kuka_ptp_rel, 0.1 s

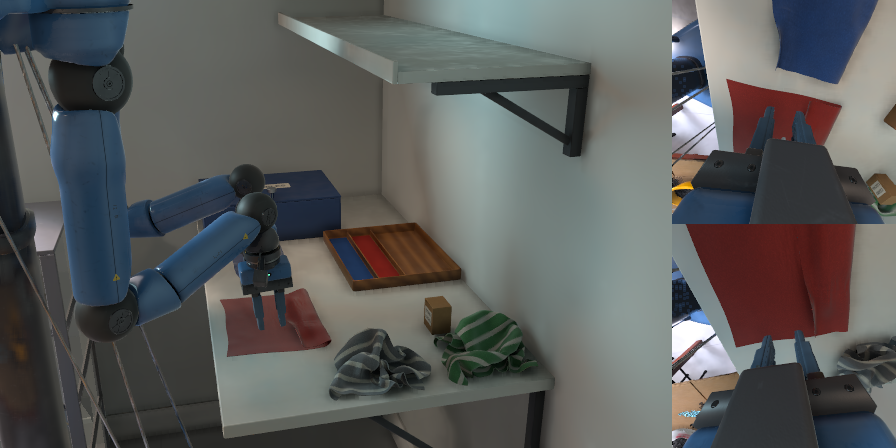R joints -27 -10 123 -2 -109 -60, 349 -91 58, 7 -1 -100, 99 -7 7, 31. L joints -21 -9 121 -1 -109 106, 367 110 57, 7 -1 -100, 99 -8 7, 28. Torso joints 692. Base. Camera 115 -1287 709, 28 90 -35, 95 -30 -1

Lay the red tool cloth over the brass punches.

R: PTP_REL {A1 -1.00, A2 -0.92, A3 0.66, A4 0.43, A5 -0.61, A6 1.14}
L: PTP_REL {A1 -0.65, A2 -1.17, A3 1.07, A4 -0.15, A5 -0.75, A6 0.57}
L: GRIP(32.3)
